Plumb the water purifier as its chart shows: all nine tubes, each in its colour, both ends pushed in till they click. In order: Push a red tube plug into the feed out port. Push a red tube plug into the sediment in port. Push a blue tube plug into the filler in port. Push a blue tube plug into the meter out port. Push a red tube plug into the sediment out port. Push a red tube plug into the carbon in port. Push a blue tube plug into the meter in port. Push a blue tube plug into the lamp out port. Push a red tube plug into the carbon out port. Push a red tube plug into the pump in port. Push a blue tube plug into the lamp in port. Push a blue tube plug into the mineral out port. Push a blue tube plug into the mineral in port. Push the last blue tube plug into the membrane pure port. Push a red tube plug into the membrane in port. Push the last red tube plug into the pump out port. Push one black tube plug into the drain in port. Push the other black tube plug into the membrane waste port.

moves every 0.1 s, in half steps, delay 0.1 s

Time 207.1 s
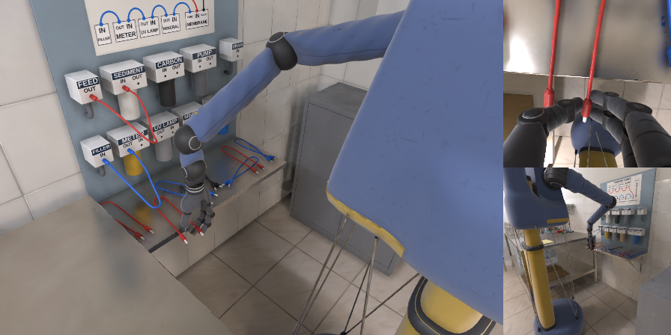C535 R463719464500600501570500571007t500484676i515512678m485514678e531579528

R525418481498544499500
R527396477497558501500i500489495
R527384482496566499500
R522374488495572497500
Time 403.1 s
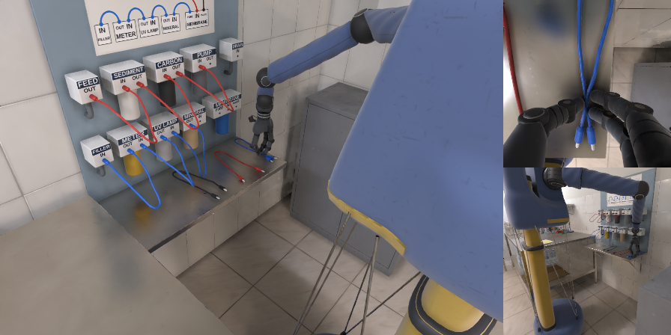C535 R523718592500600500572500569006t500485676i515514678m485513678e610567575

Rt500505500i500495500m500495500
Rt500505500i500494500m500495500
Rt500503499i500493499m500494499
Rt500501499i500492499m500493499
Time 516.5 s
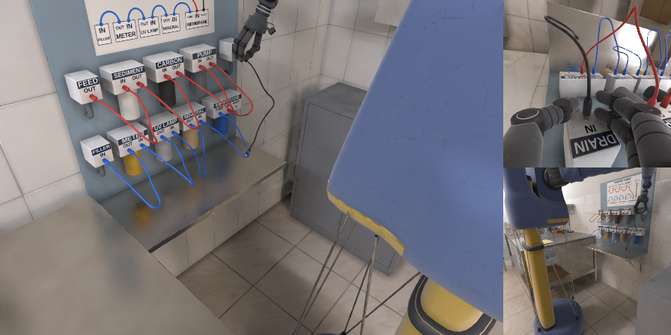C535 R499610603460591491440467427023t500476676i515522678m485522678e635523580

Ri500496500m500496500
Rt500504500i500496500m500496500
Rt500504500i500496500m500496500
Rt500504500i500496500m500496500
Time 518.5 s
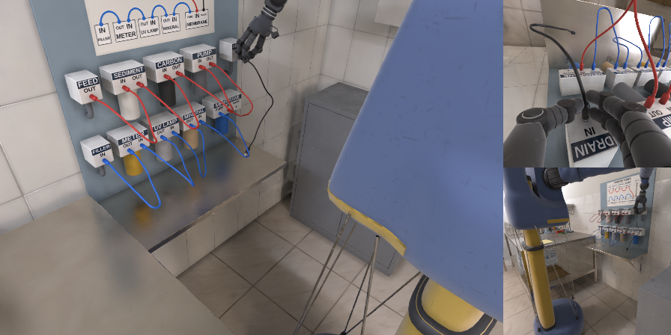C535 R500610601455589497438466429004t500484676i515507678m485513677e644525579

hold
Rt500511496
hold
Ri500490496m500491497
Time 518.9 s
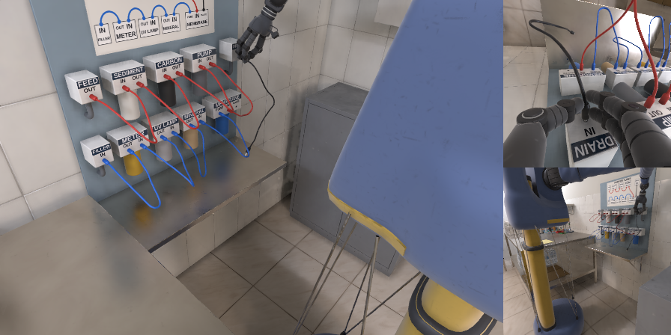C535 R500609601455589497438466429004t500484676i515506678m485513677e644525579

R499496494
Rt500512495
Ri500489495
Rt500513495m500490496
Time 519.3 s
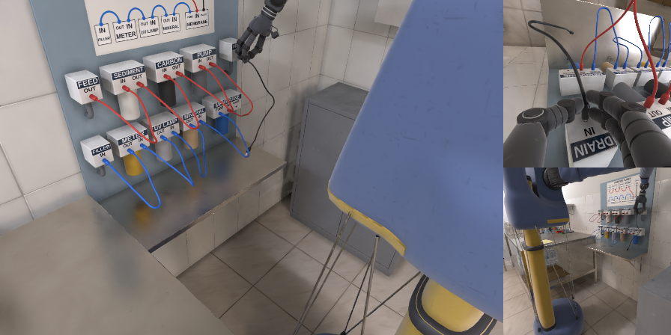C535 R500609601455589497438466429004t500484676i515506678m485513677e644525579

hold
R501496496
Rt500514494i500488495
hold
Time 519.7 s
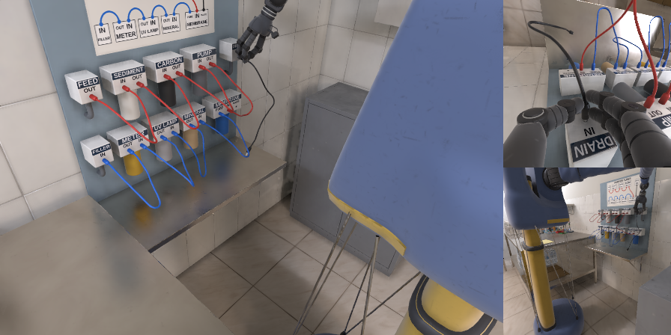C535 R500609601455589497438466429003t500484676i515506678m485513677e644525579

Rm500489496
Ri500488494
hold
R498494496494502494500
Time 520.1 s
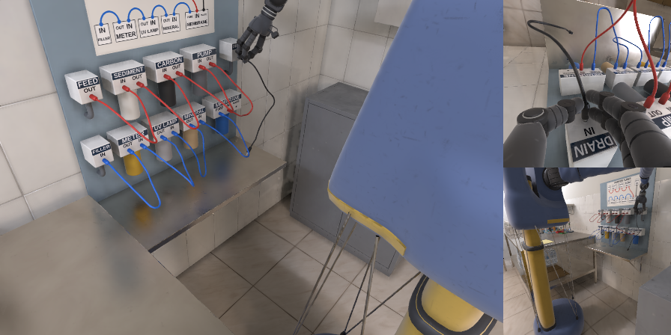C535 R500609601455589497438466429003t500484676i515506678m485513677e644525579

R495490497486504485500
R490488500486504485500
R488492504
R488494507
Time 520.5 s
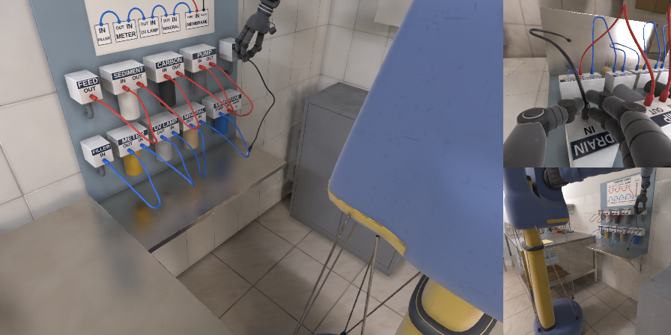C535 R499608601462592490434466433003t500484676i515506678m485513678e636523579

R488496511
hold
R488498507
hold
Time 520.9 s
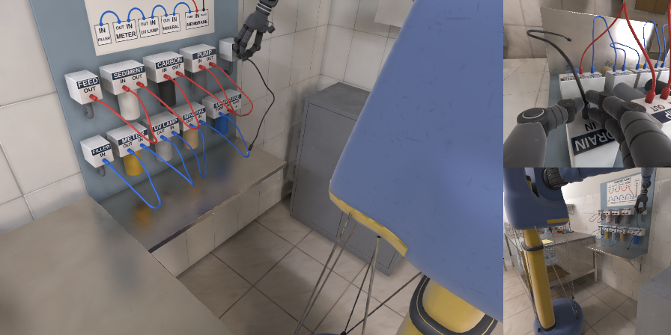C535 R498608603462592490434466433003t500484676i515506678m485513678e634523580

hold
hold
R498496496
R502496494
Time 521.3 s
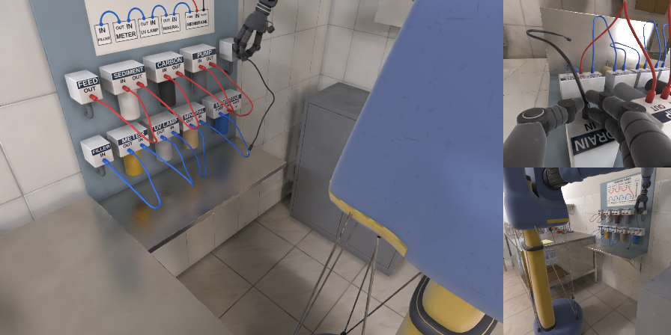C535 R498608603462592490434466433003t500484676i515506678m485513678e634523580

R503496492t500509496i500496497m500494497
Rt500498499i500508499m500504499
R500496493t500492501i500517500m500510501
Rt500491501i500517500m500511501
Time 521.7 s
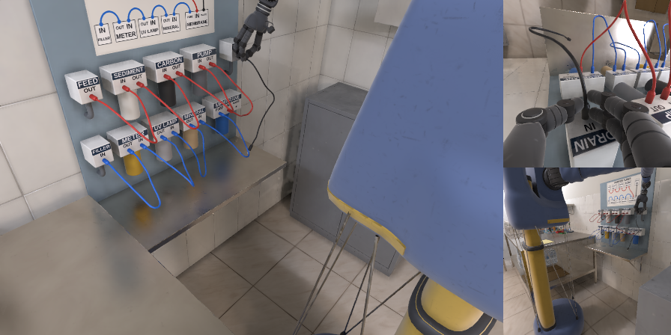C535 R498608602462592491434466433008t500482675i515510677m485515677e635523580

Rt500491501i500512501
Rt500496500i500505500m500504500
Rt500499500i500501500m500501500
Rt500501500
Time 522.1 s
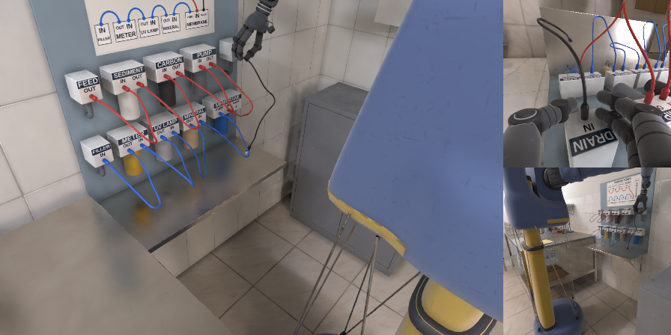C535 R498608602462592491434466433028t500473676i515524678m485524678e635523580

hold
hold
hold
hold
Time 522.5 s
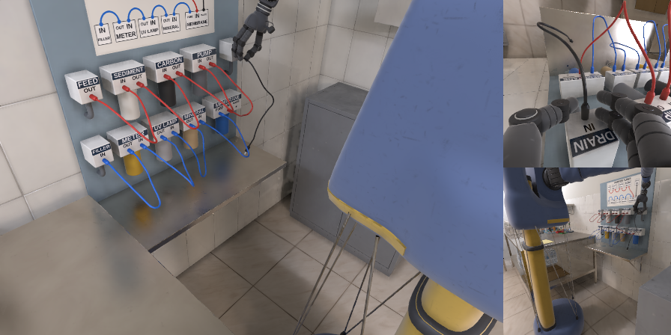C535 R498608602462592491434466433028t500474676i515524678m485524678e635523580

hold
hold
hold
hold
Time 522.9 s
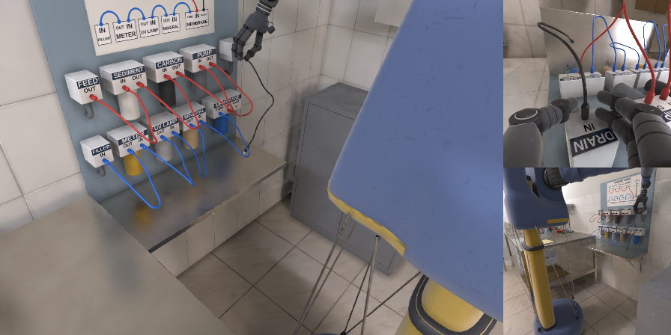C535 R498608602462592491434466433028t500474676i515524678m485524678e635523580

hold
hold
hold
hold
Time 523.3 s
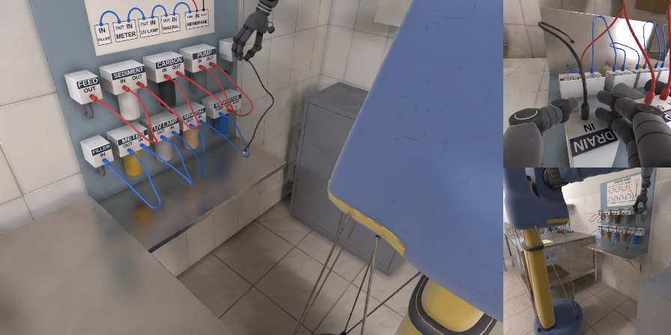C535 R498608602462592491434466433028t500474676i515524678m485524678e635523580

hold
hold
hold
R509488494t500499500m500501500
R521478490497502501500t500498500i500502500m500502500
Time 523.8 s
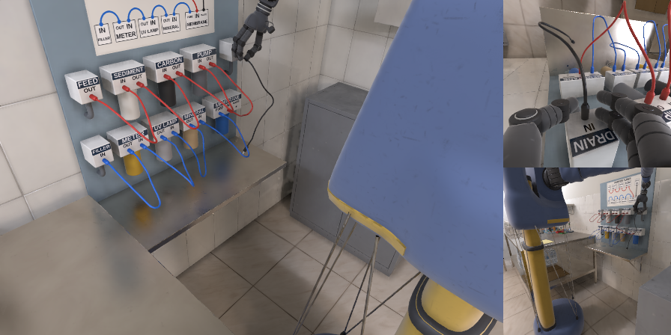C535 R499608602462592491434466433028t500474676i515524678m485524678e636523580

R544472484491508503500
R567478480482514509500t500498500i500502500m500502500
R588494477472522517500e626538489
R600510473462526520500i500501500m500501500
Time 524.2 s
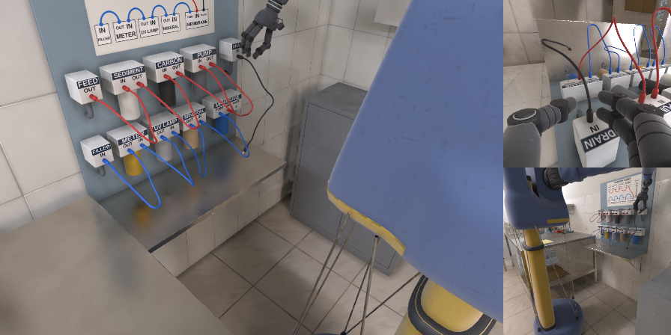C535 R509604599457589486431458442032t500472676i515526678m485526678e647524579

R604522471457530521500t500499500
R601530469453532524500
R594542467450534527500e656558448
R586558462448538527500e647540440
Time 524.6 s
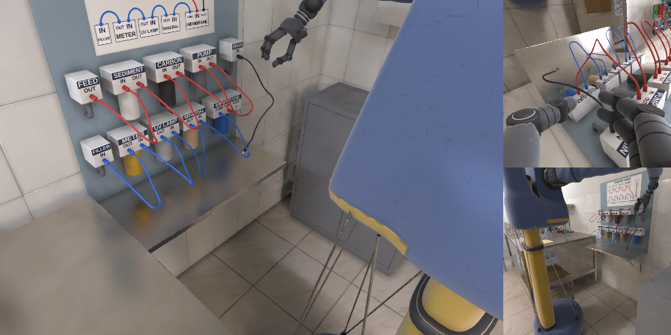C535 R529609593440575473429434475034t500471676i515527678m485527678e678536573

R571572459443540527500i500501500m500501500e623526439
R544576460447536525500e583532455
R524582461454534522500e557540466
R513586463455532520500e536544476
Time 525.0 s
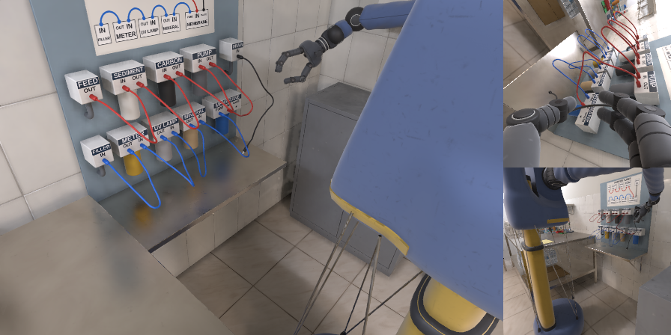C535 R541623585421552468440422520034t500471676i515528678m485528678e702542562

R507584464455532520500
R506584463458532520500
R505586460459532518500
R504584462459532518500
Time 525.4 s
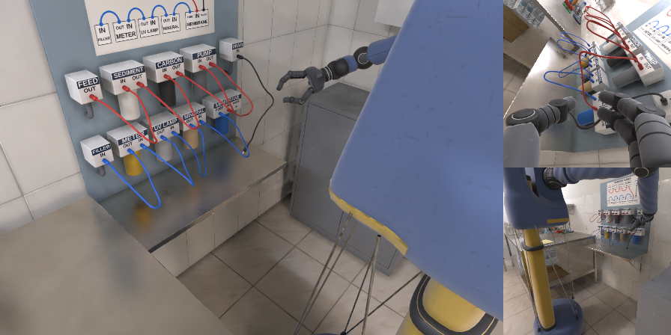C535 R542642578408531476460429558035t500471676i515528678m485528678e708554557

R504586462458532520500
R501586462458532520500
R500586461459532518500e468580500
R497586462456534519500
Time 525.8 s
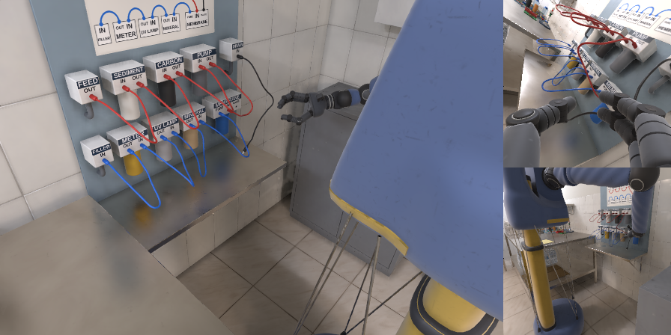C535 R543658572402516488481445581035t500471676i515528678m485528678e706564557

R487588465455536520500
R478592468452536521500
R467596470449538521500e435640475
R451600476448542523500e423652465
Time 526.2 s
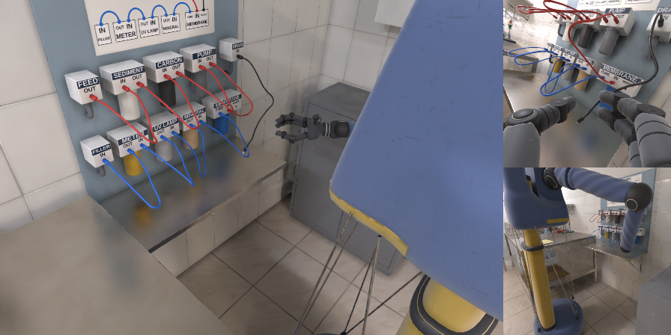C535 R540676567400503508507474596035t500471676i515528678m485528678e697584555

R437602479446546524500e414662449
R430596489446546524500e413658439
R432584497447542522500e418638435
R439562507456536519500e429606445
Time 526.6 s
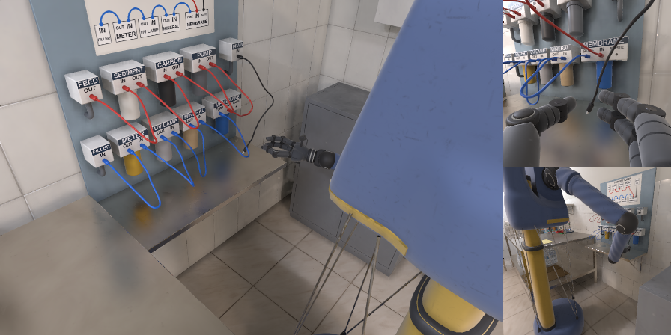C535 R525698566408497540539519590035t500471676i515528678m485528678e677621544

R449544511464530514500
R461528512474520509500
R476516508485514504500
R489506502493508503500
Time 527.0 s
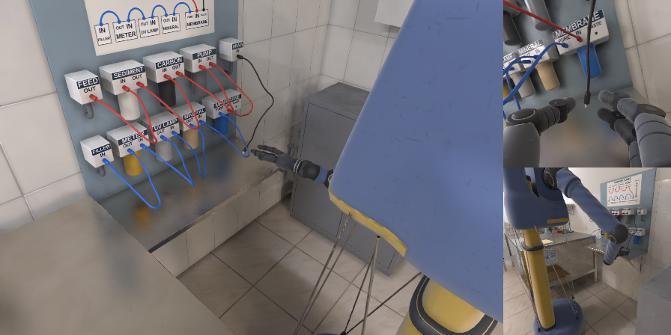C535 R518705568415499553548538579035t500471676i515528678m485528678e669631538

hold
hold
hold
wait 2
R498496499
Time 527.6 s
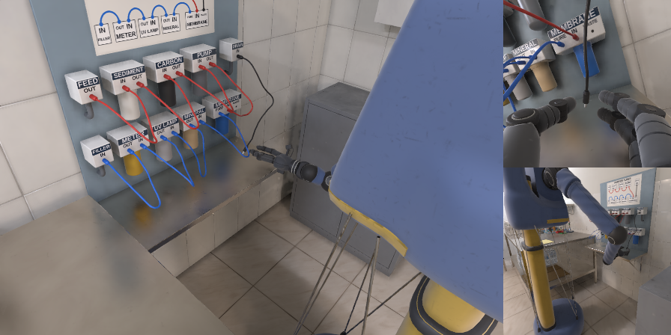C535 R517705569416499555550540577035t500471676i515528678m485528678e667633536

hold
R500498500
hold
hold
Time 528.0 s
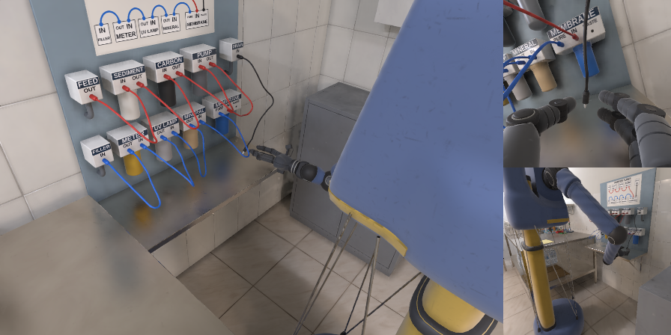C535 R517705569416499555550540577035t500471676i515528678m485528678e667633536

R493496500t500501500m500499500
R486498503t500500501
R476496510498500499500t500503499i500497499m500497499
R467496516t500503500i500497500m500496500e476498510
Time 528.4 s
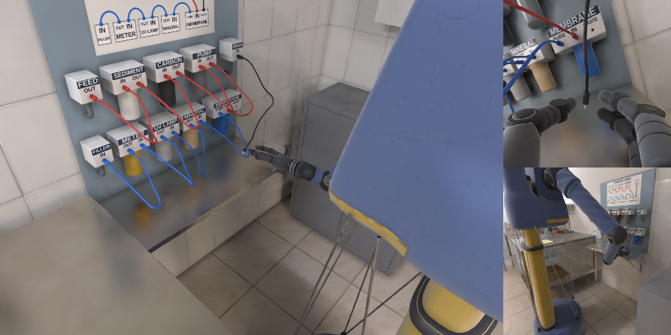C535 R515706570416499555550540577034t500471677i515528678m485527678e666634536

R463494519t500503499i500499500m500498500e472498510
R467496516t500505498i500497499m500497499e474500507
R478496512t500504500i500496500m500495500
R488496507
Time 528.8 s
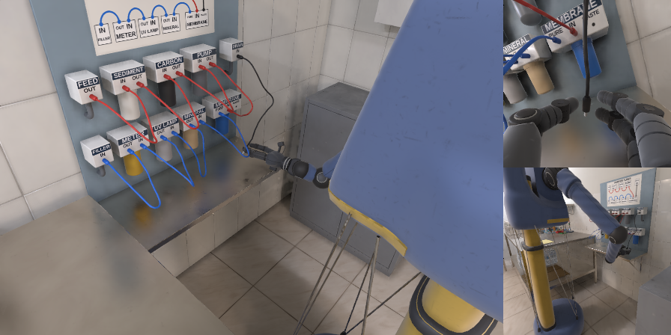C535 R508705574416500555550541577026t500476675i515525677m485524678e661634538

R494498501t500502502i500497501
Rt500503500i500496500m500496500
Rt500504500i500496500m500495500
Rt500505500i500495500m500495500
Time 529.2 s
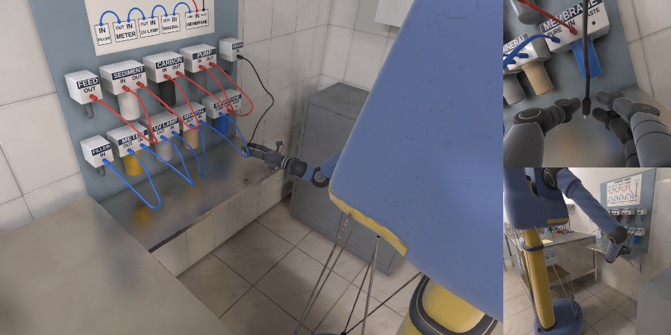C535 R507705575416500555550541576017t500480676i515520678m485518678e660634538

Rt500504500i500496500m500495500
Rt500505500i500495500m500495500
Rt500499500i500495500m500499500
Rt500499500i500495500m500501500
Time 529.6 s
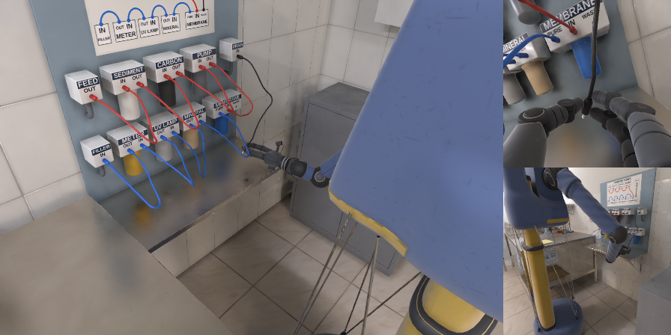C535 R507706575416500555550541576010t500483677i515516678m485515679e660634538

Ri500495500
Ri500494500
Rt500504499i500498499m500497499
Rt500508498i500496498m500493498
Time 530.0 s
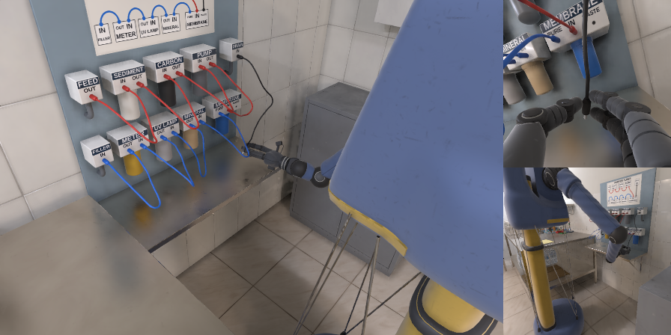C535 R507706575416500555550541576010t500481677i515512679m485516679e660634538

Rt500511496i500494497m500491497
Rt500511496i500492497m500491497
hold
Rt500508497i500494498m500493498
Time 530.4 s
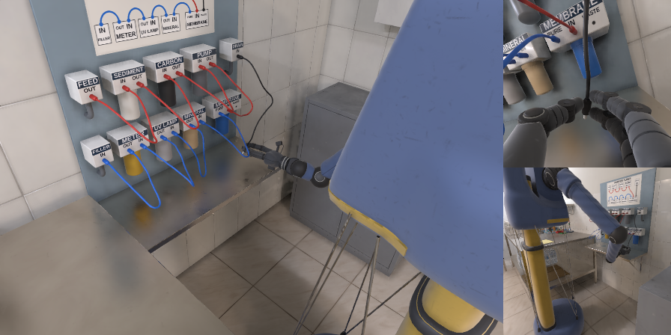C535 R507706575416500555550541576007t500483677i515512678m485514678e660634538

R501496498t500509496i500493497m500492497
R507492497507496497500t500511495i500491496m500491496
R514488497517492497500m500490496
R526480498531484494500
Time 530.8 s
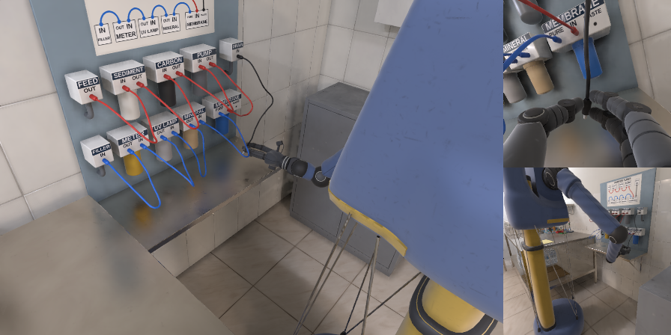C535 R508705575415499553549538579007t500484676i515512678m485514678e660634538

R534472496542478492500
R544464499556472489500t500512495i500491496e526450537
R552460499564468488500t500514495i500490496m500489496e526438544
R552458499567466487500t500515493i500488495m500488495e526432547
